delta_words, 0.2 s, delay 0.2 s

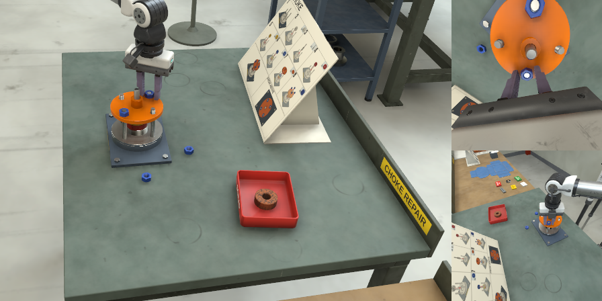R -122 776 1180, 0 100 0, -97 0 23, 31. Base. Camera 896, 6 62 78, 100 -10 0

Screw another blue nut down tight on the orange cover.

R up 1 ccw 24 close 31 B500500500
